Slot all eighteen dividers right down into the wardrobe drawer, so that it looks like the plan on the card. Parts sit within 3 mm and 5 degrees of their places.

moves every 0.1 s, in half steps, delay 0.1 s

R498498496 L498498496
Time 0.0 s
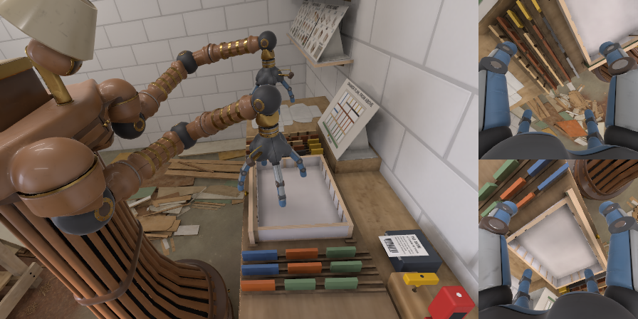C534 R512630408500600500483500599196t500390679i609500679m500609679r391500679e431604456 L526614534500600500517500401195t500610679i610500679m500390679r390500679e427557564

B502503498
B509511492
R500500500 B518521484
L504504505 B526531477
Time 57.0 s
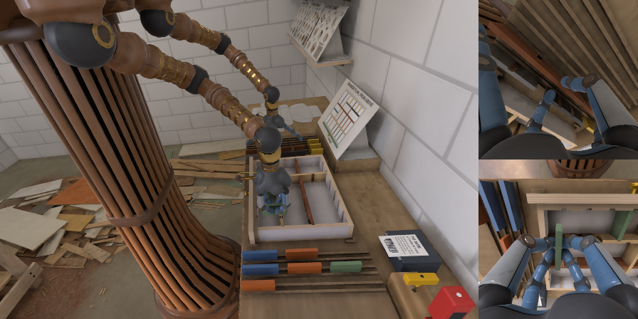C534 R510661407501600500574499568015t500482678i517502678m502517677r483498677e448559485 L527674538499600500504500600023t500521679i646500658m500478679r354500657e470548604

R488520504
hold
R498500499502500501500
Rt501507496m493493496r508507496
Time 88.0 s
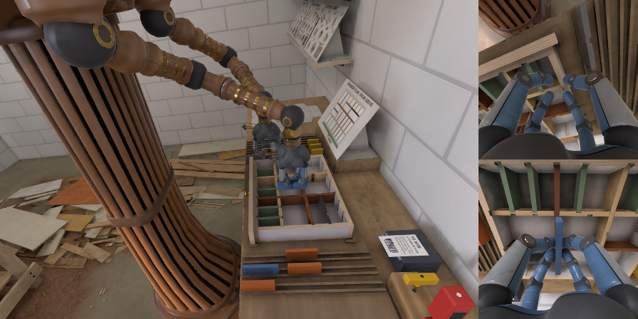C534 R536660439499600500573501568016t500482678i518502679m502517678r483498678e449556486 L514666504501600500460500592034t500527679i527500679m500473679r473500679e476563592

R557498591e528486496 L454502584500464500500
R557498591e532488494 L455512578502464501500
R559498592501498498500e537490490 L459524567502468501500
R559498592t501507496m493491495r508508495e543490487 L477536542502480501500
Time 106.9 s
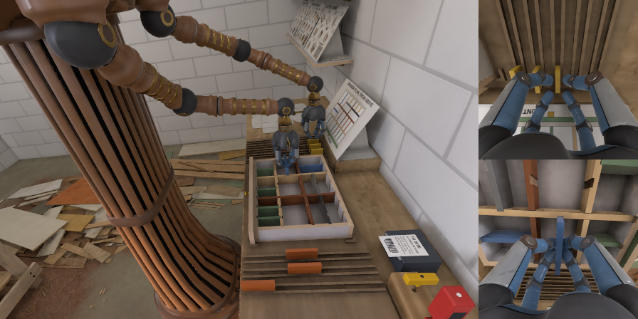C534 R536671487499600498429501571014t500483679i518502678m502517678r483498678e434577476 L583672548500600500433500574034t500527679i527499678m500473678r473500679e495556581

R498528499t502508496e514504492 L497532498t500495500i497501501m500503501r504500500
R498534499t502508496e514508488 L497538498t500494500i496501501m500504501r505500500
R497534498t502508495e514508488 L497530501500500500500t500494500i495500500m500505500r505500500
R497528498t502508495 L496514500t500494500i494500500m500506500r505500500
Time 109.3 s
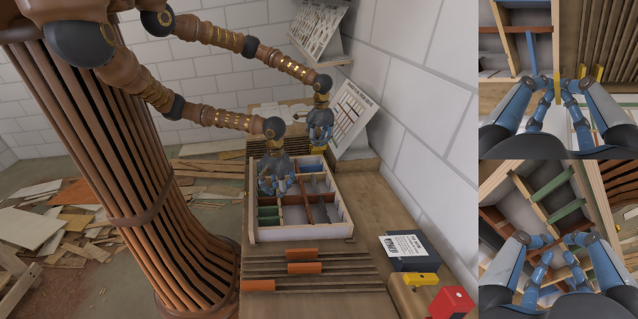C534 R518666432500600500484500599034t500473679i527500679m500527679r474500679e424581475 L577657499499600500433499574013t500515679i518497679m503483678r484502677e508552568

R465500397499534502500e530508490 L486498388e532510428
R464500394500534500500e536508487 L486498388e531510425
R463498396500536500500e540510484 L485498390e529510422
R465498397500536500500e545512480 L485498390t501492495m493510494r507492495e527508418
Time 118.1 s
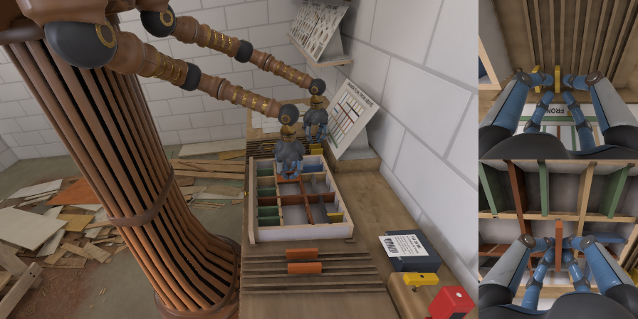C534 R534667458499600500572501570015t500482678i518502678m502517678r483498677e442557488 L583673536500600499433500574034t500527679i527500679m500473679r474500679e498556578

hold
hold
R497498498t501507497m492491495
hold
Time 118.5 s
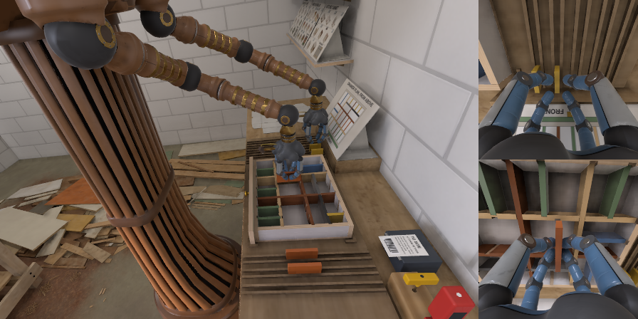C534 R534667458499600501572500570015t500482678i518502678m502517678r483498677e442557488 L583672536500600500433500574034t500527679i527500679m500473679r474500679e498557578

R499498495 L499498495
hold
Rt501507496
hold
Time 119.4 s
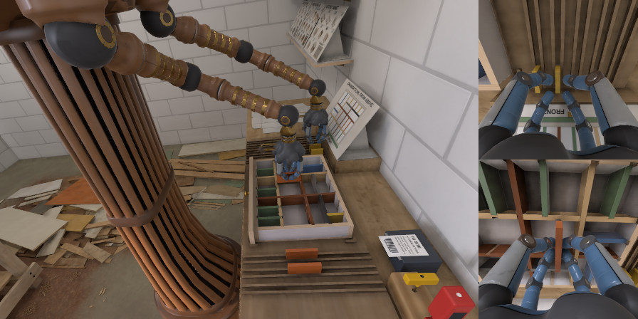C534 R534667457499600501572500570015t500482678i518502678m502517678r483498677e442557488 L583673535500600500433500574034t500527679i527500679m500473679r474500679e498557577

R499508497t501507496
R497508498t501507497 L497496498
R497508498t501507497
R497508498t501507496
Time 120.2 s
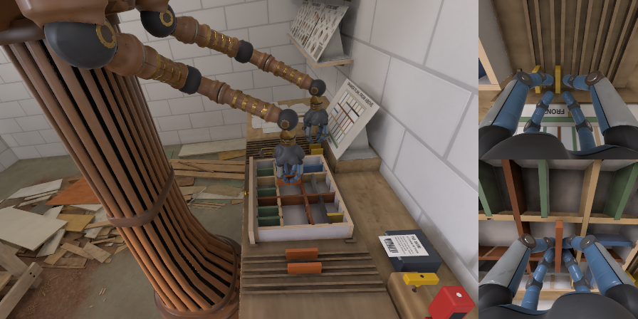C534 R534671457500600500572500570015t500482678i518502678m502517678r483498677e442559487 L583673535500600500433500574034t500527679i527500679m500473679r474500679e498557577

Rt502507496
Rt502507496
R499508497t502507496 L498508499
R499524497t502507497 L498524499t500499500i499500500m500501500e512510479
R497534498t502507497 L497536498502500501500t500495500i495500500m500505500r505500500
R497536498t502507496 L498536496t500495500
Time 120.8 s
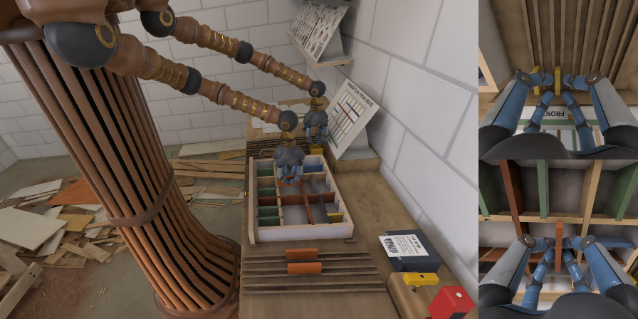C534 R534673457500600500572500570015t500482678i518502678m502517678r483498677e442561486 L583675535500600500433500574034t500527679i527500679m500473679r474500679e498558576

R498532496t502507496 L498524496t500495500i494500500m500505500r505500500
R498524499t502507496i490495495m495491495r507505496e513508489 Lt500495500i494500500m500506500r505500500
R497514498t501503499i495496498m496496498r503504499 L496498500t500495500i494500500m500506500r505500500
R497506498t500500501i500499500m499500500r499500500 Lt500499499i499500499m500501499r503500499
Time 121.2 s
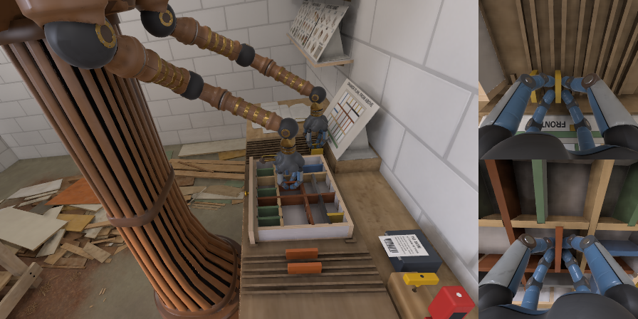C534 R534681457500600500572500570015t500482678i518502678m502517678r483498677e443564483 L583681535499600500433499574022t500521679i521500680m500479679r479500679e499560573

Rt500499500i501500500m500501500 Lt500497498i494501497m499505497r505500497
Rt500501500i500499500m500499500r501500500 Lt500494496i490501494m499509494r509499495
R498486499t500500499i500499500m499500500r500501500 L499482497t500492496i487502493m499512494r511499494
R497462498t500499500i501499500m499501500r499501500 L499456497
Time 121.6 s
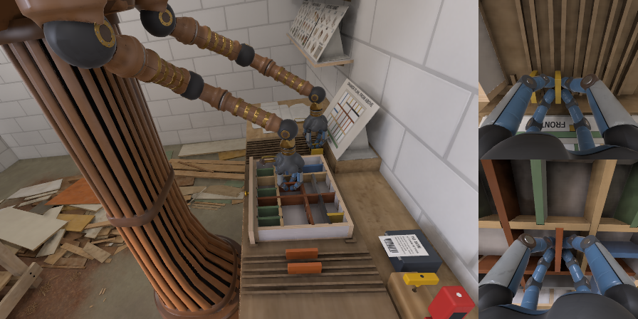C534 R534681457500600500572500570018t500481679i519503678m503518679r482497678e444564483 L582681535500600500433499574019t500519679i519499679m501481679r481501678e499560573

R496442484t500492499i508498499m498508499r492502499 L497430498m497509495r509497495
R496434460t500491499i509497499m498510499r490502500e509476512 L495416497i489505494m496507496r507495496e503460530
R495444431t500494500i508496500m497509499r493502501e520484505 L493416477m495507496e509458520
R494466403i503494500m495503499e530502490 L489428444e518470501
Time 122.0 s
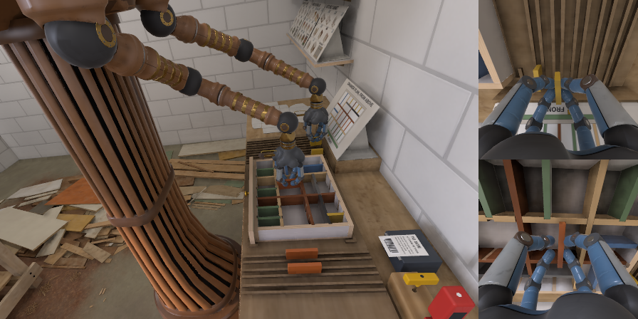C534 R534671454501600501572499570034t500475678i528504679m504528680r476499677e442560486 L582668535500600501433500574014t500517678i518498678m503484677r484503677e498554579

R496484383499502502500i498496499m493494496e536518480 L486452412i489506494r507494496e524486480
R497494386i497500500m498496500e540522473 L483474394e531498465
R493498388m500496500e539526470 L481490388i489507494r507493496e533508454
R493500393498502499500i497501500e539526467 L479496389500502500500e534512448
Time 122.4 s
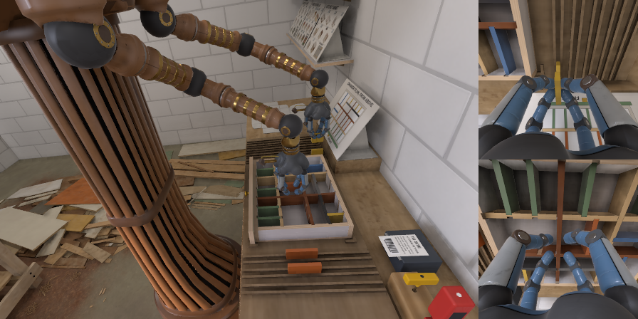C534 R533666432500600501572499569038t500473679i529499679m500530678r473500678e448562483 L580657519500600501433500574014t500517678i518498678m502483677r483502677e502549577

R493500393m500498500e542528462 L479498389i489508494m494507496e534514441
R493498393e547530458 L477498388499502502500e534514436
R491498392e549530455 L478498386e534514432
R492500390500502500500e549530450 L481498385500502500500i489508494r507492496e534512429
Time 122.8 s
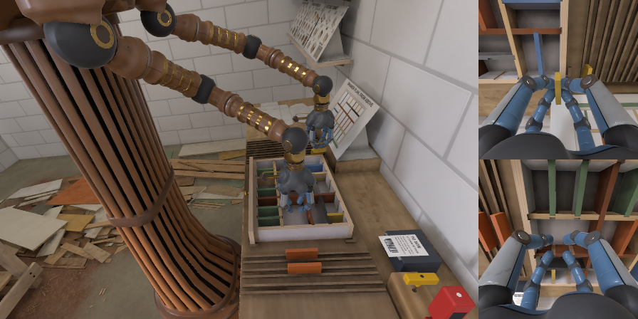C534 R532666409500600500572499569035t500473679i527500679m500527679r473500678e457568475 L576657495499600501433499575014t500517678i518498678m502483677r483502677e509552566

R493500388e550530444 L481498385e531510425
R492500390e550530441 L480498387500502500500e529510422
R493498393e547528438 L479500391m493507496e526512420
R494500394500502500500e547528435 L480506399e521512419
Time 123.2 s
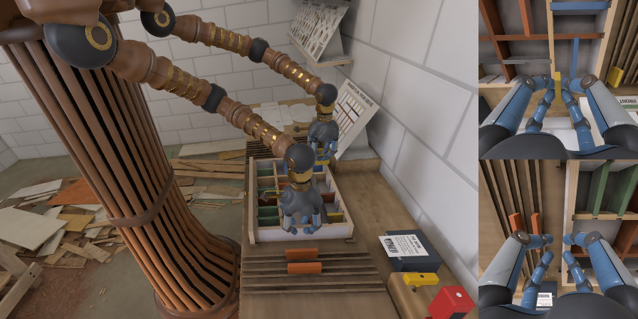C534 R531667385500600501573500568035t500473679i527500679m500527679r473500678e467575464 L572657470499600501434498575015t500517678i518498678m502483677r483502677e516554550

R492510402e542526434 L484516422
R493522416e533526438 L489528453498502499500
R495530443498500499500e519522453 L494524480t501494497m492507497r508492496
R497536475
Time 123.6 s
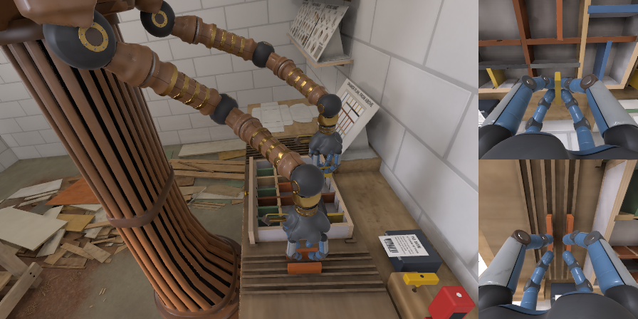C534 R530669363499600501574500568035t500473679i526500679m500527679r473500678e476580450 L569661453499600501435498576015t500517678i518498678m502483677r483502677e519557537

R499528495 L499498502
R497512501
hold
Lt501494497m492508496
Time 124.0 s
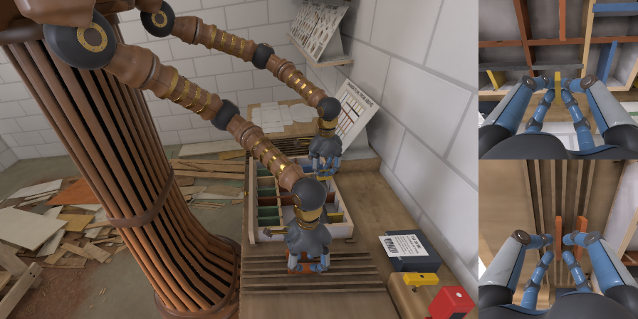C534 R530675360499600500574500568035t500473679i526500679m500527679r473500678e476583446 L569663452499600501435499576015t500517678i518498678m502483678r483502677e519557536

Lt501494497
Lt501494497
Lt501494497
R497500501 Lt501494497
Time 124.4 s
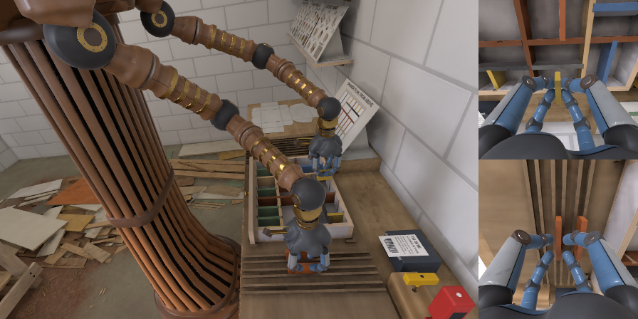C534 R530675360500600500574500568035t500473679i526500679m500527679r473500678e475583447 L569663452499600501435499576015t500517678i518498678m502483678r483502677e519557536

Lt501494497
Lt501494497
Lt501494497
Lt501494497
L498500499t501494497
L497502498t501494497
L497506498503498499500t501494497
L497508498t501493497
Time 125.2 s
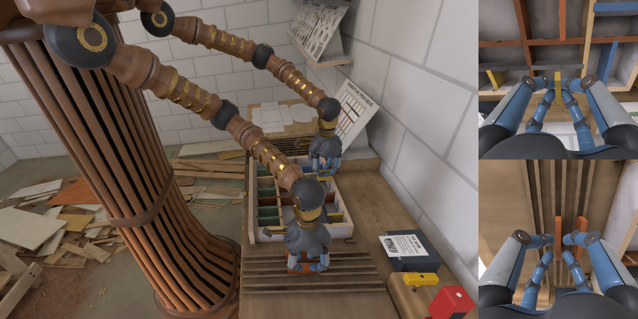C534 R530675360500600500574500568035t500473679i526500679m500527679r473500678e475583447 L569663452499600501435499576015t500517678i518498678m502483678r483502677e519558536

L497508498t502493497
L498510499t502494496
L497510501t502494496
L497510501t502494496
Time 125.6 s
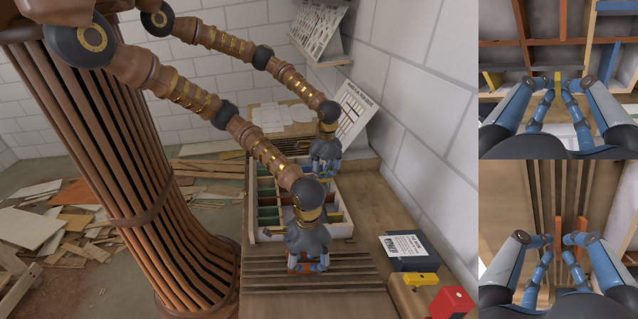C534 R530675360500600500574500568035t500473679i526500679m500527679r473500678e475583447 L569666452499600502435498576014t500517678i518498678m502483678r483502677e519559534

L497510501t502494497
L497510498t502494497
L497508498t502494497
Lt502493497
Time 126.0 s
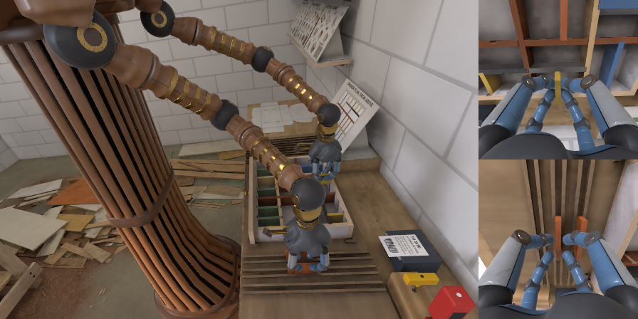C534 R530675360500600500574500568035t500473679i526500679m500527679r473500678e475583447 L569668452499600502435498576015t500517678i518498678m502483678r483502677e518560534

Lt502493497
Lt502494497
Lt502494496
R499502502 L497502501t502494496i490509494
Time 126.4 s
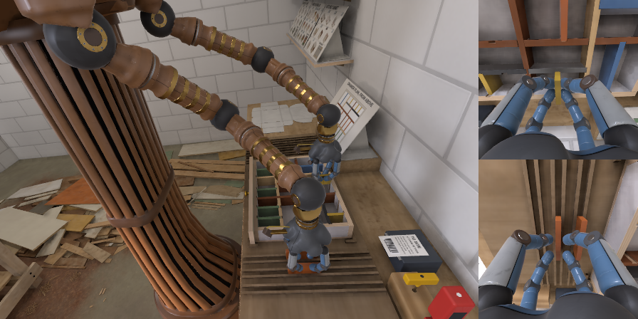C534 R530675360500600500574500568035t500473679i526500679m500527679r473500678e475583447 L569669452499600502435498576014t500517678i518498678m502483678r483502677e518560533

R499516502 L497512501t502494496
R500532500t500503500i497500500m500497500r502500500 L497520501t502494497
R498538499500502500500t500504500i496500500m500495500r504500500 L498526499t502494497
R498532499t500504500i496500500 L498526499t502494497i490508495
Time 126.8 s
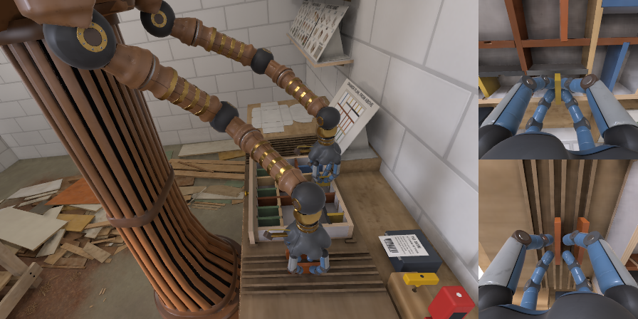C534 R530680360499600500574500567032t500474679i525500679m500526679r474500679e475584446 L569672452499600502435498576015t500517678i518498678m502483678r483502677e517562532

R497516501t500504500i495500500m500495500r504500500 L497520501t502493497
R497502501499500497500t500504500i495500500m500495500r504500500 L497512501t501495498i493504497m496506497r506496497
R497498501t500504500i495500500m500495500r504500500 L497506501t500499499i498502499m498502499r502498499
Rt500499500i499500500m500494500r505500500 Lt500501500i501500500m500499500r499500500
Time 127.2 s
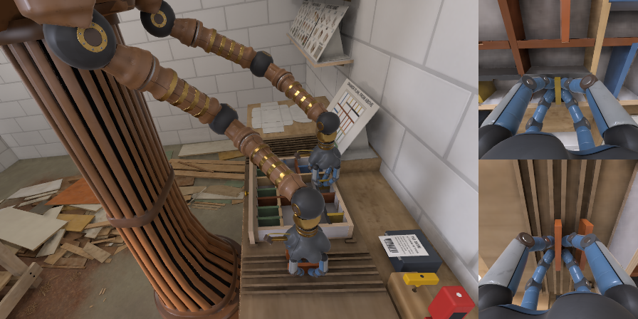C534 R530683360500600500574500567022t500479679i521500679m500521679r478500679e474586444 L569676452499600502435498576014t500517678i518497678m502483678r483502677e516564531

Rt500502499i496500498m500496498r503500498 Lt500502500m499499500r498500500
R498494499t500505497i492499495m500493495r507500496e511494497 L497496501t500501500i499501499m499500500r500499500
R498474499t500509496i488499494m499490494r510501494e514488504 L499476506t500501500i500501499m499500500r499499500e506486509
R498450499t500508496e513484510 L501456522t500505500i504501500m499496500r496499500e509476527
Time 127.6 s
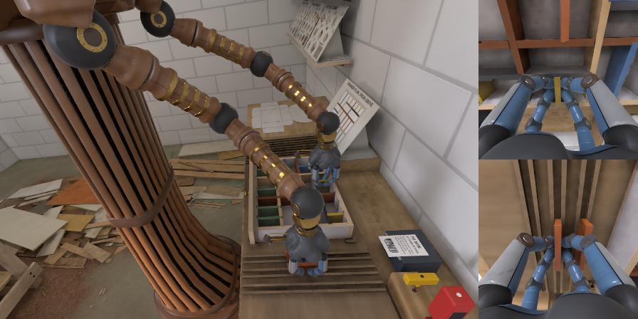C534 R530682360500600500574500567018t500480678i518501678m501517678r480499678e474585445 L569676452499600502435498576018t500519678i519497678m503481678r482502678e516564531

R499430502m497492495r509503495e513480513 L508450552t500508500i508503500m497492500r492499500e502474550
R498420508i491496495e513474517 L512460584500500500500t500507501i506505500m495493499r493499501e492478568
R497422531i491495495m496493496e505470531 L518476609500498500500i501506498m494498498r495499501e485484575
R500434558r507505496e494470545 L520488617i494508497m497500500e480488572
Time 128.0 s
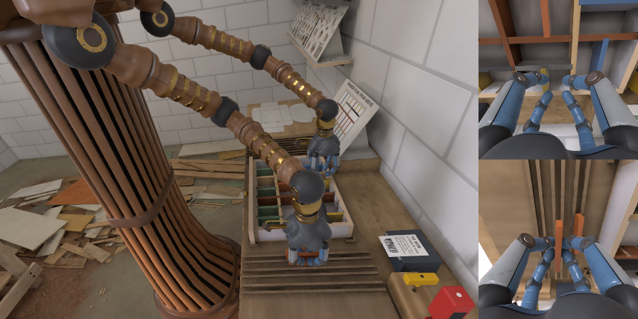C534 R530667361501600500574499567016t500481678i517502678m502516677r482498677e476581449 L572667464500600501434499576034t500526678i531497680m501472678r475501678e516559542

R502458581501498503500e479472553 L519496612i497501500m499501501e479492562
R503480595i491494495e468472556 L518498609e476492558
R501492602e462472559 L517498606500498500500e476492555
R500498603502498501500e460472555 L517498604e476492551
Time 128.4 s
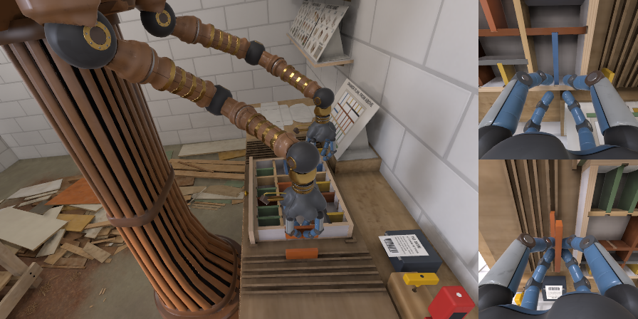C534 R531659380500600500574500568016t500481678i517502678m502517677r482498677e470575461 L576666490500600500434500575035t500527679i527500679m500472679r474500678e511557558

R502500604i491493495m495493496r507506496e460472551 L517498604e476492547
R503500603e460472546 L518498602500498500500e478492540
R502500604502498501500e461472542 L516506596e479496531
R501502602i491492495m494493497e464474536 L513514583e483502520
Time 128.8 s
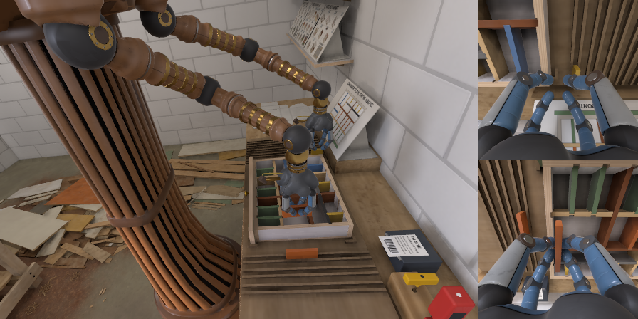C534 R532659403500600500573500568016t500481678i517502678m502517677r482498677e460568473 L580666512500600500433500574034t500527679i527500679m500473679r474500678e505555570

R502512590502498501500e469480528 L507526551e492512502
R501522571e478490517 L503530523e497518489
R501532540e489502503 L500520504501500498500e500512488
R499534513m494493496r507507497e499510495
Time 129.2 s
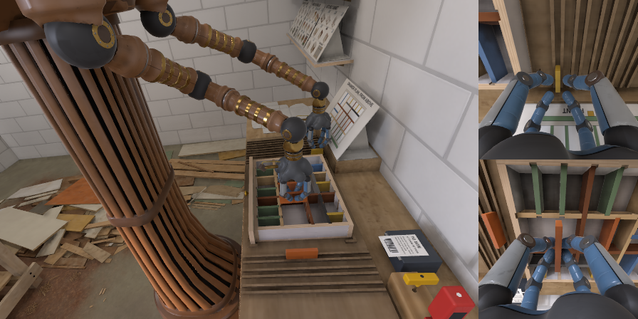C534 R532663422499600501572500569016t500481678i517502678m501517678r482498677e452564480 L582672523500600500433500574034t500527679i527500679m500473679r474500678e502557573

R497520501
hold
hold
Rm493493496r508508496
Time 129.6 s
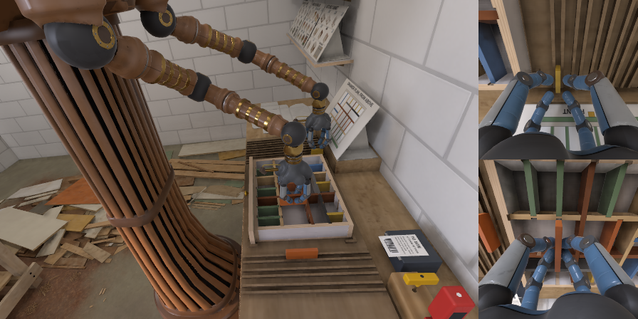C534 R532667422499600501572500569016t500481678i517502678m501517677r482499677e451566480 L582673522500600500433500574034t500527679i527500679m500473679r474500678e502557573

R498500499
R498504499
R498506499503498499500
R499506497
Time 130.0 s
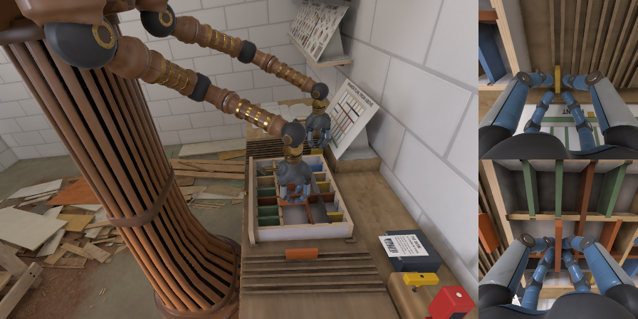C534 R532668423499600501572500569016t500481678i517502678m501517678r482499677e451566479 L582673522500600500433500574034t500527679i527500679m500473679r474500678e501557573

R499508497
R497508498
R497508498
R498508499
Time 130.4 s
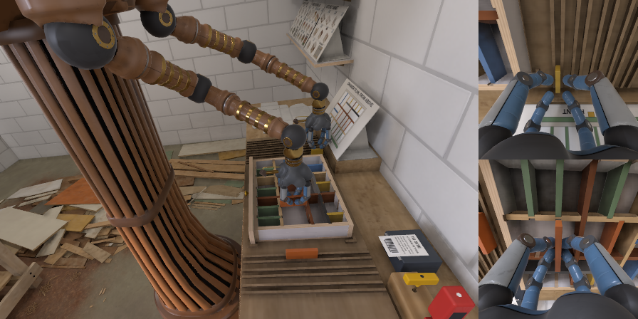C534 R532669423499600502572499570016t500481678i517502678m501517678r482499677e452567479 L582673522500600500433500574034t500527679i527500679m500473679r474500678e501557573

R498508499
hold
hold
R498500499 L497500498
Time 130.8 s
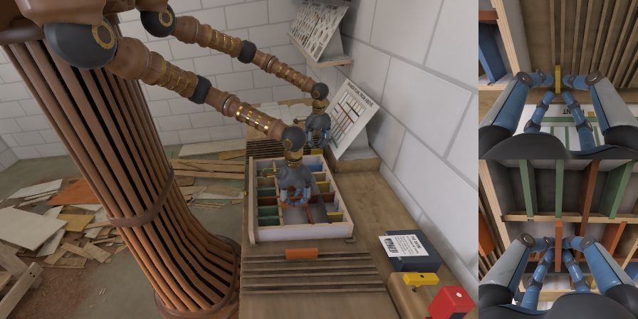C534 R533671423499600502572499570016t500481678i517502678m501517677r482499677e451568478 L582673522500600500433500574034t500527679i527500679m500473679r474500678e501557573

R497514498 L497514498
R497530498 L495530497t500498501i497500500m500503500r502500501
R498536499500500500500t501507496 L495536497t500495501i494500500m500506500r504500501
R498536499e508512486 L497532498t500495500
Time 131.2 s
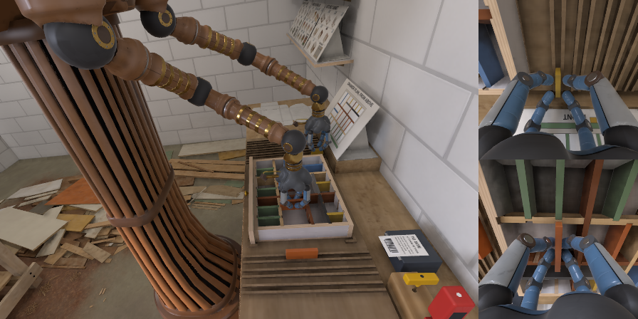C534 R533675423499600502572499570016t500481678i517502678m501517678r482499677e451569477 L582677522500600500433500574032t500526679i526500679m500474679r474500679e501559571

R497530498e509508489 L498518496t500494499i494500499m500506499r506500499
R497522498t501505497i493496496m496494497r506504497 L498504499t500494499i494500499m500506499r506500499
R498512499t500502499i498498499m498498499r502502499 Lt500499500i499500500m500506500r506500500
R498504499t500499500i501500500m500501500r499500500 Lt500498499i496500498m500503498r503499498
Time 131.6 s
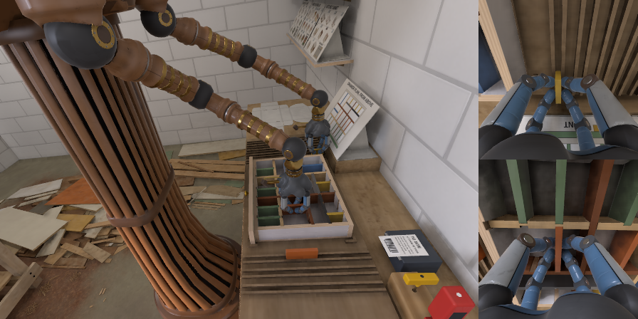C534 R533681423499600502572499570016t500482677i517502678m501517678r482499677e452572475 L582681522500600500433500574020t500520679i520499679m500480679r480501679e501562569

Rt500498500i501499500r498500500 Lt500495497i492501496m500507496r507499496
R498500499t500499500i500499500r500501500 L498494499t500492495i488501493m499511493r510499493
R498478499i501499500m499501500r499501500 L498474496
R497452493t500497500i504499500m499504500r496501500 L497450498i490504495m497509495r509497496e508474514
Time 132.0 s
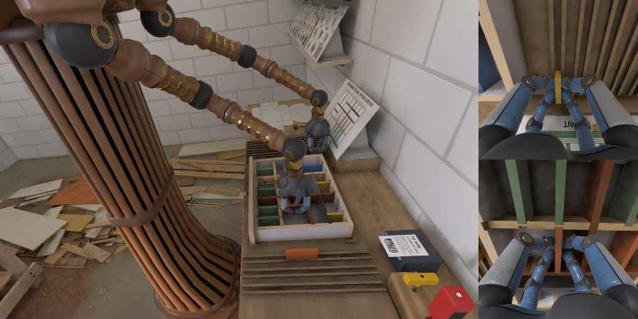C534 R533681423499600502572499570019t500479678i518503678m502518678r480498678e452572475 L582680522500600500433500574016t500518678i517497677m502483678r483502677e501561569

R497438475t500494500i508498500m498508500r493501500 L498428499i492506496r507495497
R495436450t500493501i509497501m498508501r493501501 L497418493m496507496
R492454420497502501500t500496501i507496500m497506500r496501501e534500486 L493422470i492507496r507494496
R492474394t500499501r499501501e544512470 L490434440501500503500
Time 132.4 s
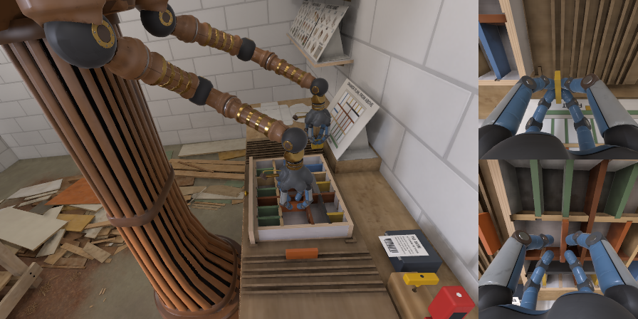C534 R532668417500600502572499570036t500473678i530503680m502529679r474499678e453569477 L581665522501600500433501574015t500518677i517497677m502483677r483503677e501554575

R495490389500502500500i498499500m499499500e547524458 L487456413
R494498386e546528451 L487476398i492508495m494507496r506494496e534494455
R494502391498502499500i497501500m501498500e546528448 L482492395e535504446
R493502395e542528446 L482496395500502500500i492509496r507493497e534508441
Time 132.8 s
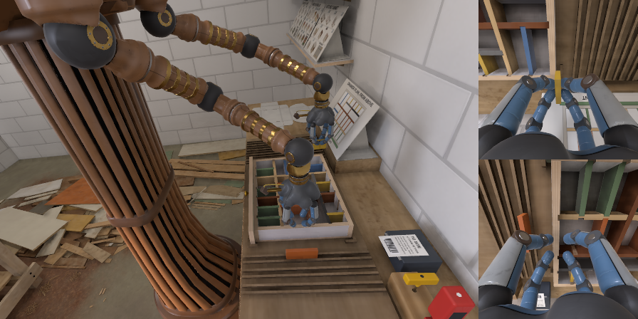C534 R531667392500600501573499569035t500473679i528500679m499528679r473500679e462573469 L579657502500600500433500574015t500518677i517498677m502483677r483503677e506551571

R491512410498502499500e535528446 L480498394e532512435
R492526425e528528449 L483498394e531512430
R495536455 L482498391t501494497m493507496r507492496e531512425
R496538479 L482498391500502500500e531508423
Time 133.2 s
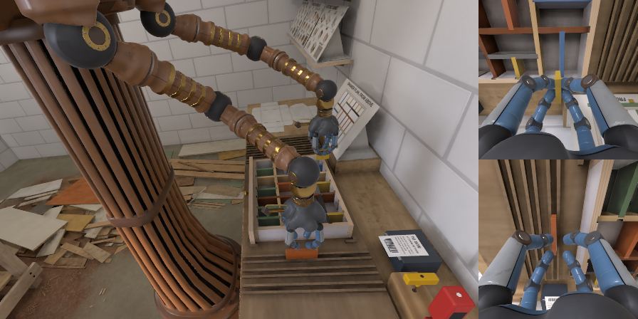C534 R530671374500600500573500568035t500473679i527500679m500527679r473500679e469579458 L576657480500600500433500575015t500518677i517498677m502483677r483502677e513552558

R498524496 L483498394
L483498394
L481498393e524508411
L481498393500502500500e523500409
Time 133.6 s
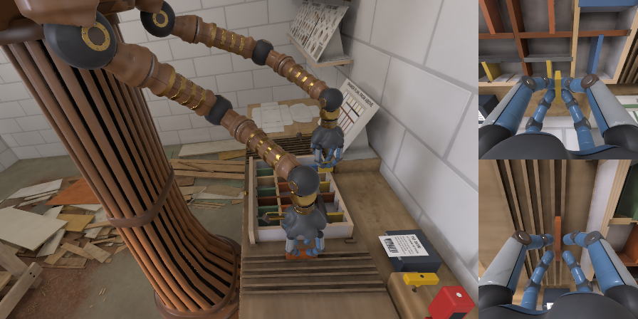C534 R530675373500600500574500568035t500473679i527500679m500527679r473500679e469581455 L572657456499600501434499575015t500518678i517498677m502483677r483502677e519554542

L482498391t501494497m492507496r507492496
L483498394
L483504401
L486510412e502504412
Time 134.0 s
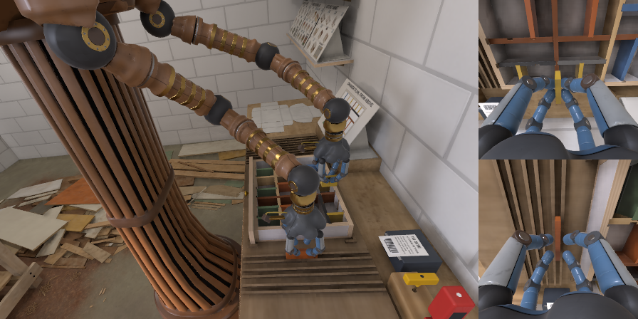C534 R530675373500600500574500568035t500473679i527500679m500527679r473500679e469581455 L569657433499600501435498576015t500518678i517498677m502483677r483502677e522555522

L490522440e499504432
L494526471
L495520492
hold
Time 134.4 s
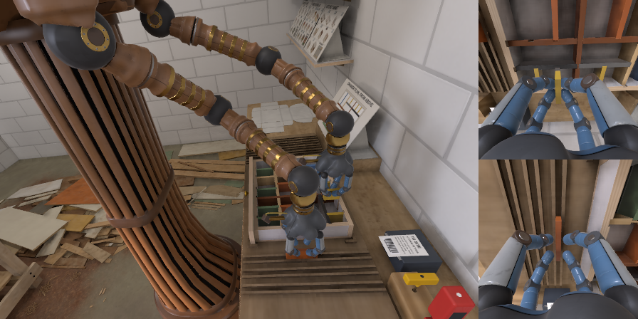C534 R530675373500600500573500568035t500473679i527500679m500527679r473500679e469581455 L568663421499600501435498576015t500518678i517498677m502483677r483502677e522557508

hold
L497498501
Lt501494497
Lt501494497
